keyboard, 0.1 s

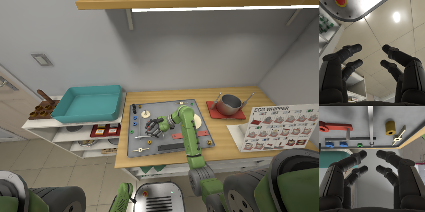R -67 627 321, -80 59 -10, 12 0 -99, 18, tips 18 -17 147, 18 17 146, -18 17 146, -18 -17 146. L -266 1073 4, -24 97 -11, -45 -21 -87, 40, tips 18 28 147, 18 -28 147, -18 -28 147, -18 28 147. Base. Camera 1583, 0 77 64, 100 0 0

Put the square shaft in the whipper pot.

R> a2 L> a1 x1 B 0 1 0.0
